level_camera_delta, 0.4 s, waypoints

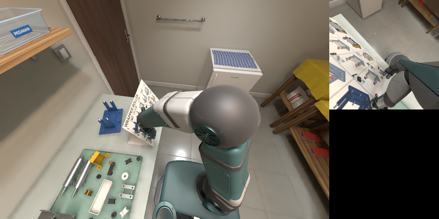R -133 645 290, -65 75 10, 75 66 -3, 69, tips 15 5 125, 21 88 125, 4 89 125. Base. Camera 803, 0 80 60, 100 0 0

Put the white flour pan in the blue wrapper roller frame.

R500500500501500501501t500501500i500500500m500500500 B490500499
